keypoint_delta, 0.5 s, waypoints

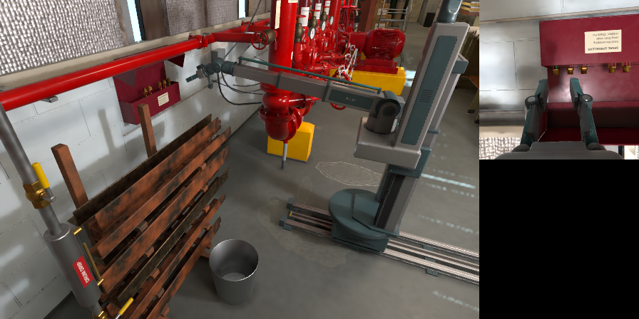R -308 493 1722, -80 46 39, -44 0 -90, 34. Base. Camera 1464, 0 54 84, 100 0 0

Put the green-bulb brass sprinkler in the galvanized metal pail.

R500500500500500500500500500 B525500500
